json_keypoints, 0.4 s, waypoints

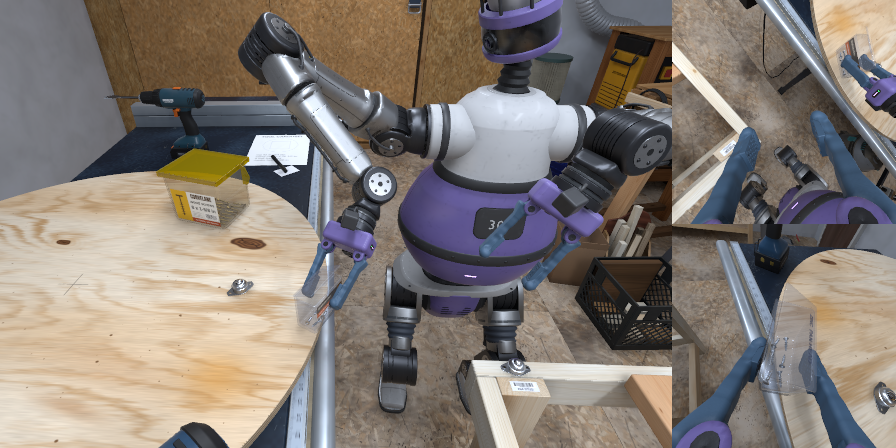R 457 -391 100, 72 -40 -57, -49 -87 0, 38. L 483 -115 198, 15 -53 -84, -40 -81 43, 60. Camera 923 -346 557, -83 -4 -56, -5 100 -1
{"right": {"points": [371.4, -342.8, 168.5, 471.4, -365.4, 99.7, 443.2, -416.3, 100.0]}, "left": {"points": [464.7, -51.4, 297.9, 467.3, -146.6, 214.8, 499.2, -82.4, 180.3]}}

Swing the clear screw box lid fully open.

{"right": {"points": [376.6, -305.3, 168.9, 478.2, -302.0, 100.6, 467.9, -350.0, 100.6]}, "left": {"points": [472.0, -61.1, 263.2, 485.4, -145.5, 178.5, 495.7, -131.2, 168.2]}}
